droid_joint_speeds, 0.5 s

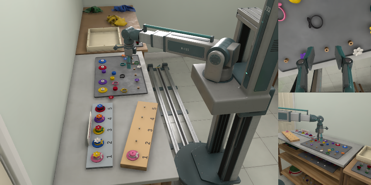R joints 44 86 69 73 0 -86 -28, 484 -414 93, 0 1 -100, -28 -96 -1, 45. Torso joints 656. Base. Camera 602 1054 944, -10 -80 -59, -99 13 0

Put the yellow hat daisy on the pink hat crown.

[0.23, -0.04, 0.074, 0.074, 0.00, 0.04, -0.19, 0.53, 0.000, 0.000, 0.000, 0.000]
